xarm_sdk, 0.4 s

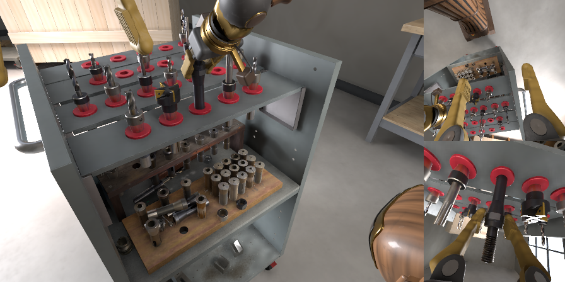R 597 -59 445, 71 -4 -71, 5 100 0, 33. L 392 184 584, -3 0 -100, 0 100 0, 100. Camera 152 210 654, 65 -44 -62, -57 -82 -2
right.set_servo_cartesian([596.6, -58.8, 445.4, -179.8, 45.1, 177.1])
right.set_gripper_position(281)
left.set_servo_cartesian([392.3, 183.7, 584.2, 179.7, -1.5, 180.0])
left.set_gripper_position(850)

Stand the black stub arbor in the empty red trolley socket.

right.set_servo_cartesian([596.2, -58.0, 435.6, -180.3, 45.2, 176.8])
right.set_gripper_position(201)
left.set_servo_cartesian([391.8, 183.8, 584.3, 179.8, -1.4, 180.0])
